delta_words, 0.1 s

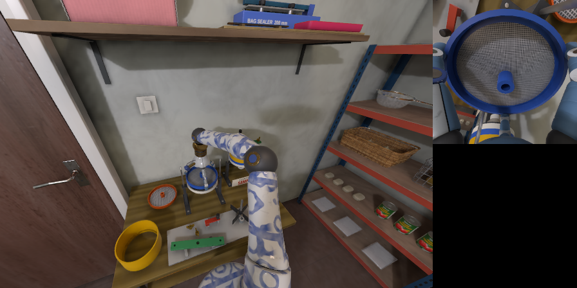R -77 576 581, -1 100 -1, -30 1 95, 142, tips 0 -92 141, 81 47 139, -80 46 140. Base. Camera 1621, 0 53 85, 100 0 0

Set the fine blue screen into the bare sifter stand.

R left 2 down 7 away 5 tipaway 0t501514506i482489509m516491507 B500500500
